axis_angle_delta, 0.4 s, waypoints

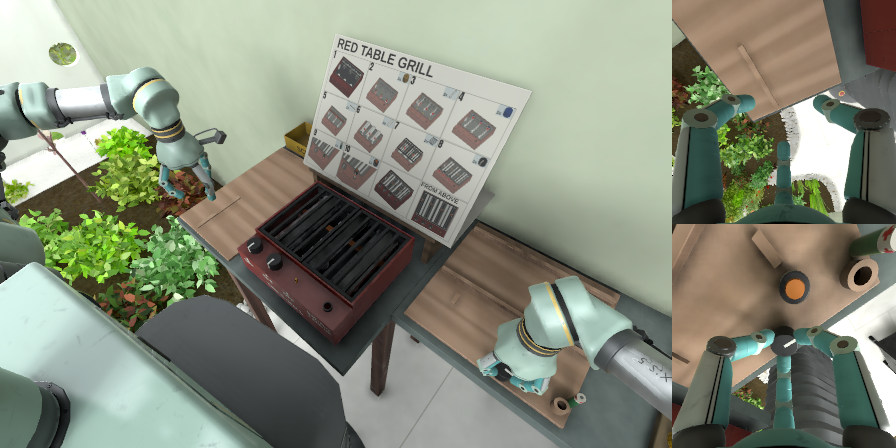R 417 -321 22, 0 0 -100, -99 -14 0, 25, tips 0 -20 146, 19 10 145, -17 10 145. L 411 419 141, 0 0 -100, -11 -99 0, 74, tips 0 45 147, 39 -22 146, -39 -23 146. Base. Camera 117 -200 676, 51 39 -77, 54 -84 -7

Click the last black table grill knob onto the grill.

right position: 0.0 0.0 0.4; gripper: 1.0; thumb: 0.0 1.9 -1.0; index: -2.5 -1.3 -1.5; middle: 2.4 -1.4 -1.4
left thumb: 0.0 0.0 0.0; index: 0.1 0.0 0.1; middle: 0.0 0.0 0.0
base: 0.0 0.0 0.0
